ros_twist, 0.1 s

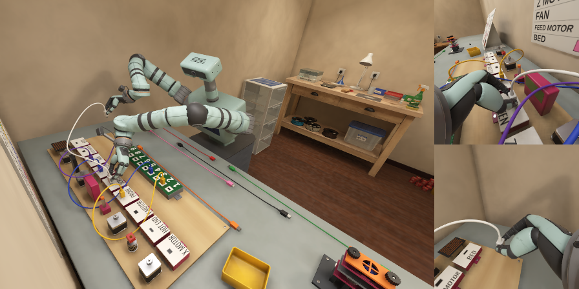R 577 -269 157, 71 -1 -71, -1 -100 0, 5, tips 13 26 104, 13 49 105, 6 38 53. L 723 81 58, 61 3 -79, 3 -100 -1, 3, tips 15 -28 104, 14 -50 105, 5 -37 53. Base. Camera 911 686 565, -68 -53 -51, -67 74 12

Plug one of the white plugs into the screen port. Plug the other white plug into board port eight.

right_twist: {linear: {x: 0.000, y: 0.000, z: 0.000}, angular: {x: 0.00, y: 0.00, z: 0.00}}
right_gripper: {position: 0.000}
right_thumb: {thumb_x: 0.000, thumb_y: 0.000, thumb_z: 0.000}
right_index: {index_x: 0.000, index_y: 0.000, index_z: 0.000}
right_middle: {middle_x: 0.000, middle_y: 0.000, middle_z: 0.000}
left_twist: {linear: {x: 0.001, y: -0.003, z: -0.004}, angular: {x: 0.00, y: 0.69, z: 0.01}}
left_gripper: {position: 0.000}
left_thumb: {thumb_x: 0.000, thumb_y: 0.000, thumb_z: 0.000}
left_index: {index_x: 0.000, index_y: 0.000, index_z: 0.000}
left_middle: {middle_x: 0.000, middle_y: 0.001, middle_z: -0.014}
cmd_vel: {linear: {x: 0.000, y: 0.000}, angular: {z: 0.00}}
